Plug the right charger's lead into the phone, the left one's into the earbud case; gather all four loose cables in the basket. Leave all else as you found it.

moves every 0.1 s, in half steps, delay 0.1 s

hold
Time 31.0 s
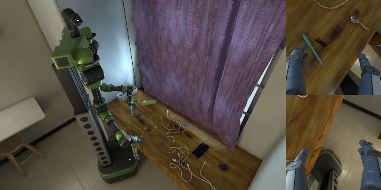C540 R468799421530595492471501404126t500425646i512574647m488574647e394720472 L450799533521593469478473406126t500575645i512426647m488426647e361721558

hold
hold
L498500499
hold
hold
R498498499
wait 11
Rt500501500i500499500m500499500 Lt500499500i500501500m500501500
R503498503498494499500t500509500i500491500m500491500 L499498502t500495500i500505500m500505500
R511496507499484498500t500512500i500488500m500488500 L501496502500498500500t500495500i500505500m500505500
R524490512495468495500t500511499i500489499m500489499 L503494505500496500500t500495500i500505500m500505500
R535486517494452492500t500510499i500490499m500490499 L505492505500494500500t500495500i500504500m500504500
R546480522490438491500t500511500i500489500m500489500 L504488507499492502500t500495500i500504500m500504500
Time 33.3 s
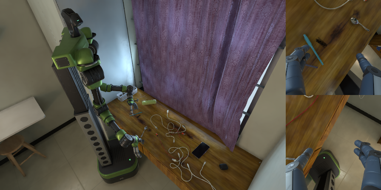C540 R470798422532595494482500402105t500438646i512560647m488560647e394720470 L450798533522593469479473406119t500569646i512432647m488432647e361721558

R555478525489426489500t500512500i500488500m500488500 L508486510499490502500t500496500i500504500m500504500
R559476528485420486500t500512500i500488499m500488499 L509482513501488502500t500496500i500504500m500504500
R560476530484418483500t500512495i500488494m500488494 L511480513501486502500t500496500i500504500m500504500
R557476534480418482500t500512489i500487488m500487488 L512478516501484502500t500496500i500504500m500504500
R550478536478420482500t500513485i500487486m500487486 L514476518499482504500t500496500i500504500m500504500
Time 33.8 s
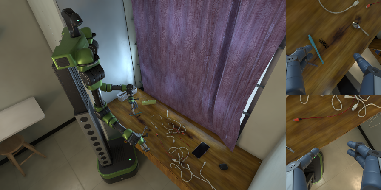C540 R482793428541591504534489407067t500457643i512541643m488541643e399722462 L452795535523593471487473404105t500562646i512439647m488439647e361721557

R543480540475420483500t500511489i500489490m500489490 L517472521499478504500t500496500i500504500m500504500
R534482544473420485500t500511494i500490495m500490495 L519468524501476504500t500496500i500504500m500504500
R527484546471420484500t500510498i500491499m500491499 L519466524501476504500t500496500i500504500m500504500
R522486549469422484500t500506500i500495500m500495500 L520464526501474504500t500496500i500504500m500504500
R518488550467422483500t500505500i500495500m500495500 L522464526499472502500t500496500i500504500m500504500
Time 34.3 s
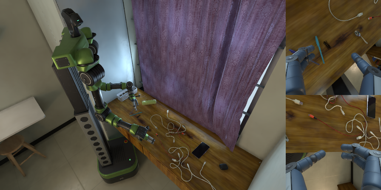C540 R490790436547587513576467444032t500475630i512524631m488524631e401723457 L456789540524594475503473404094t500556646i512445647m488445647e360721556

R515488552465422484500t500501500i500499500m500499500 L522464526499472502500t500496500i500504500m500504500
R506490555464422486500t500506497i500496498m500496498 L522464526499472502500t500496500i500504500m500504500
R499492560464422488500t500503500i500497500m500497500 L520462526499472504500t500496500i500505500m500505500
R488494563461422490500t500506497i500495498m500495498 L520462528499472504500t500496500i500505500m500505500
R480494567461422492500t500500501i500499501m500499501 L521462528499472502500t500496500i500505500m500505500
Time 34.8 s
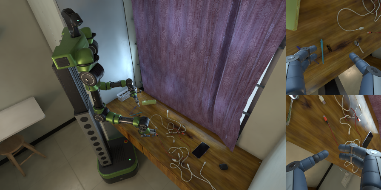C540 R493788448547587517588452502022t500480629i512519630m488519630e399722456 L461782545526594479523473407082t500550646i512451647m488451647e359721556

R473496570460422494500 L522462526499472502500t500496499i500505499m500505499
R471496571462422494500 L522462526499472502500t500496497i500505497m500505497
R467498570462422494500 L522462526499472502500t500495496i500505495m500505495
R465496571464420495500 L522464526500472500500t500494493i500505493m500505493
R462494573466420497500 L522462526500472500500t500495493i500504493m500504493
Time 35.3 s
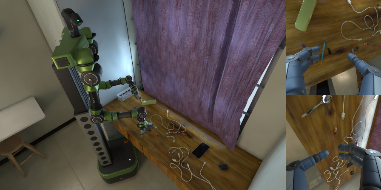C540 R488787462541590517567458560021t500480629i512519631m488519631e392721452 L466774551528595484542473413066t500542642i512460643m488460643e359721555

R460492574466420497500 L522464526500472500500t500496493i500504493m500504493
R457490576468420498500 L522462526500472500500t500496493i500504493m500504493
R455488577467418500500 L522464526500472500500t500495494i500505494m500505494
R453488577469418500500 L522462526498472499500t500495495i500505496m500505496
R453486577471416501500 L522462526498472499500t500495497i500505498m500505498
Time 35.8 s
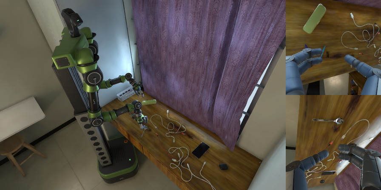C540 R479786478532593516520477595021t500480629i512519631m488519631e390721444 L471767557530595490559473423050t500534631i512468632m488468632e360721555

R455482575475416502500 L522462526498472499500t500496499i500504499m500504499
R458478574477416500500 L522462526498472499500t500495500i500505500m500505500
R462472573478416498500 L522462526499472498500t500495500i500505500m500505500
R467468572480414497500 L522462526499472498500t500495500i500505500m500505500
R469464570482414497500 L522462526499472498500t500495500i500505500m500505500
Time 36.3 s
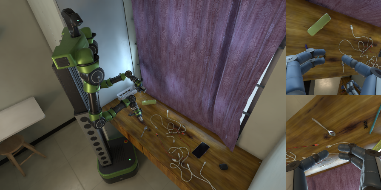C540 R471782493523596514462496592021t500480629i512519631m488519631e394720437 L476759563532595494573472437035t500527630i512475631m488475631e362721555

R471460571483414495500 L522462526499472498500t500495500i500505500m500505500
R471458569485414496500 L520464526499474498500t500495500i500505500m500505500
R474456568487414494500 L521466524499474498500t500495500i500505500m500505500
R478452567487414493500 L517470521499476498500t500495500i500505500m500505500
R485448564490412491500 L516472519499478498500t500495500i500505500m500505500
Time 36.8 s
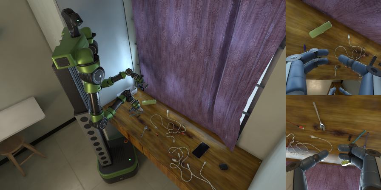C540 R465773508516598514415506553021t500480629i512519631m488519631e398720435 L481752568534594499583470453020t500519630i512482631m488482631e365722556

R489442563490412489500 L514474518499482498500t500495500i500505500m500505500
R494438561493414488500 L512476516499484498500t500495500i500505500m500505500
R495436559493414486500 L511480513499486498500t500495500i500505500m500505500
R497436557494416484500 L510482511499488498500t500495500i500505500m500505500
R499440551496422484500 L506486508499490498500t500495500i500505500m500505500
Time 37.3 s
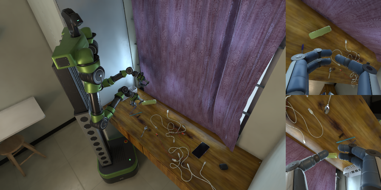C540 R463762521514598517401516493021t500480629i512519631m488519631e399720434 L484747572535594502588468464005t500512630i512489631m488489631e368722557

R500448546497432487500 L504488507501492498500t500495500i500505500m500505500
R500460533499450489500 L503492505500494500500t500498499i500502499m500502499
R498474522498466493500 L501494504500496500500t500493495i500506497m500506497
R497486510499482496500 L499496502t500487490i500510493m500510493
Lt500484487i500513491m500513491
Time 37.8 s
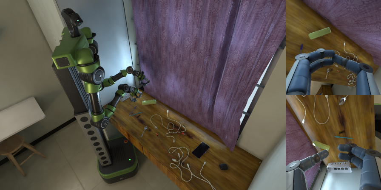C540 R464753529515597520414522454021t500480629i512519631m488519631e399721436 L485745573535593504589468468000t500504627i512496629m488496629e369722557

Lt500489493i500509495m500509495
Lt500495497i500505498m500505498
Lt500499500i500502500m500502500
Lt500502502i500499501m500499501
Lt500503502i500498501m500498501
hold
R496498499 L496498499
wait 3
